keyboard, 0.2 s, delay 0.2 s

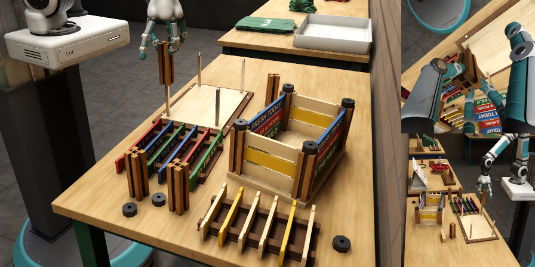R -101 313 1023, -1 100 0, 93 1 -36, 28, tips 0 -22 146, 89 -29 145, 9 20 145, -11 20 145, -89 -29 145. Base. Camera 558, 0 51 86, 100 0 0

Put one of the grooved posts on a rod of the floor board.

> f35 x15
